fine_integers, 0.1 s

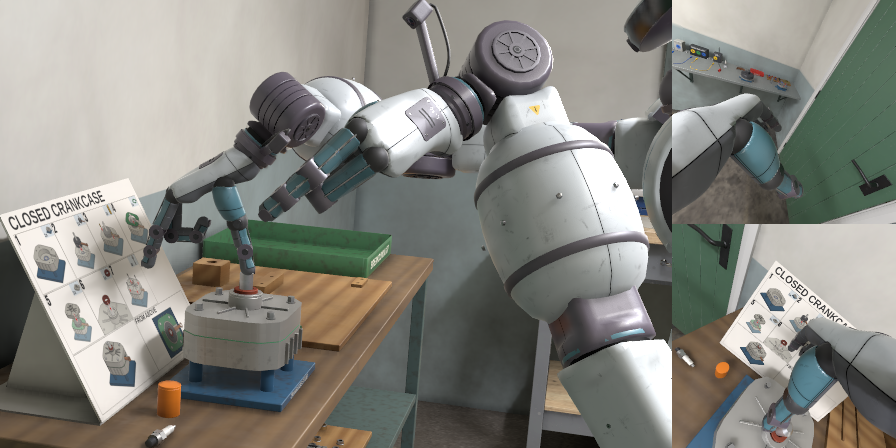R 786 131 1051, -1 0 -100, 98 20 -1, 85, tips 21 -14 152, 22 129 153, 9 55 93. L 532 589 1232, 79 5 -61, 9 -100 4, 68, tips 21 2 153, 21 -118 155, 9 -54 93. Base. Camera 272 1553 1380, 21 -96 -17, -97 -23 7
78577,13092,105149,-19859,-24247,35,8500,2117,-1351,15155,2155,12924,15257,876,5456,9265,53174,58917,123189,-28084,-1475,-13892,6810,2117,245,15338,2109,-11820,15451,883,-5390,9289,0,0,0

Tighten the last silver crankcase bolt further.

78579,13095,105147,-19891,-24227,18,8513,2123,-1327,15189,2153,12843,15345,873,5453,9272,53190,58923,123162,-28084,-1475,-13892,6782,2117,153,15337,2115,-11784,15424,882,-5388,9297,1,2,0
